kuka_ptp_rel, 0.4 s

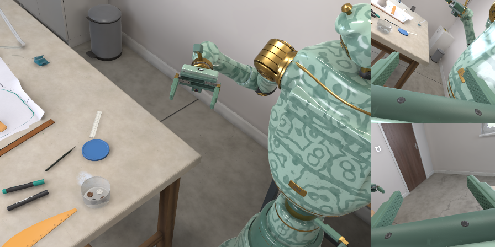R joints -34 15 66 143 -84 78 -72, 261 -352 418, 83 55 -7, 55 -83 2, 110. L joints 11 54 -34 116 -63 66 -86, 299 110 282, -11 -99 -7, -92 8 38, 110. Torso joints 422. Camera 931 212 1191, -54 -46 -71, -71 69 9

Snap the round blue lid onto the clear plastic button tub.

R: PTP_REL {A1 -0.74, A2 0.51, A3 0.50, A4 0.26, A5 1.29, A6 -1.03, A7 0.25}
L: PTP_REL {A1 -0.17, A2 0.18, A3 0.61, A4 0.73, A5 -0.13, A6 -0.19, A7 0.55}
SET_torso({t1 -10.9})
